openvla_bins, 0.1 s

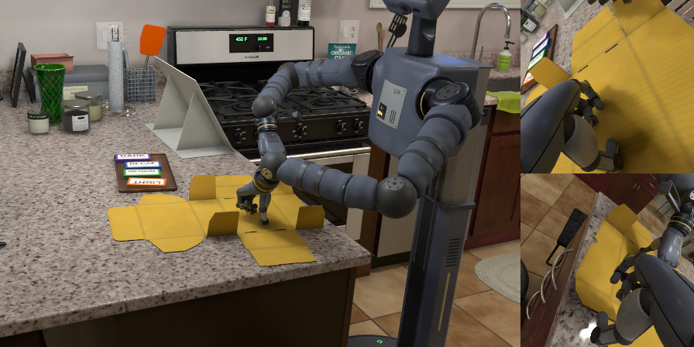R 48 14 1941, -3 97 26, 26 26 -93, 29, tips 17 16 107, 16 77 108, 6 43 74, -10 40 66, -21 39 59. L -10 125 1761, -7 93 35, 42 35 -84, 29, tips 16 -16 107, 16 -77 108, 6 -44 75, -10 -40 66, -22 -39 60. Base. Camera 735, 6 -93 -35

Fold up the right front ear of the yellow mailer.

131 126 120 128 128 128 65 127 129 128 128 128 128 128 128 128 128 128 128 128 128 128 128 128 128 128 128 128 90 128 128 128 128 128 128 128 128 128 128 128 128 128 128 128 128 128 128
